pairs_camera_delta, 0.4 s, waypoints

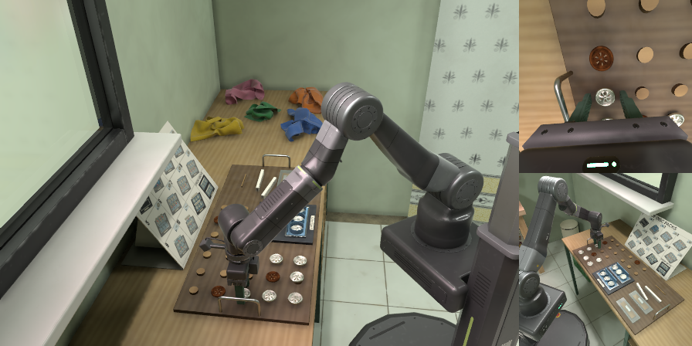R -43 307 1213, 5 84 54, 16 -54 83, 52. Base. Camera 938, -5 -84 -53

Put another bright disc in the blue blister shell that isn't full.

position x=+0 y=-1 z=+0 rotation rx=-0.1 ry=+0.0 rz=+0.0 grip=-17 | base forward=+0 left=+0 turn_left=+0.0
